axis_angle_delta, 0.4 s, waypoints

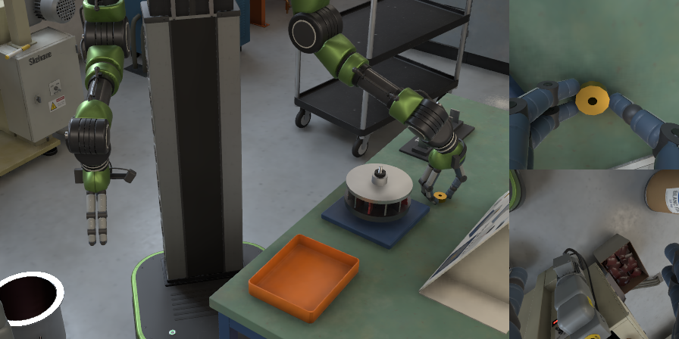R 398 -282 73, 27 -5 -96, 96 -9 27, 126, tips 0 -75 146, 12 74 147, -12 74 147. L 377 538 19, 1 0 -100, -12 99 0, 27, tips 0 22 145, 12 -22 146, -12 -21 146. Base. Camera 1739 -213 1084, -82 17 -55, 21 98 0

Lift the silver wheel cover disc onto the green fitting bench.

right position: 0.0 0.0 0.0; index: 0.0 0.0 0.0; middle: 0.0 0.0 0.0
left position: 0.2 -1.7 6.9; rotation: 0.00 0.01 -1.00 2.0; gripper: 4.3; thumb: 0.0 1.0 0.0; index: 0.0 -0.9 0.0; middle: 0.0 -0.9 0.0
base: 0.0 0.0 0.0
